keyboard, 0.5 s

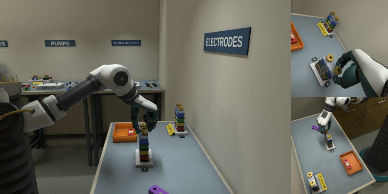R -8 292 665, 0 100 -1, 84 0 54, 28, tips 15 25 124, 23 69 126, 6 68 125, -10 40 65, -22 40 57. Base. Camera 432, 0 26 97, 100 0 0

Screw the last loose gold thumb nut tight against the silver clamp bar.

> d1 w1 q35 ring 0 0 1 little 0 0 2
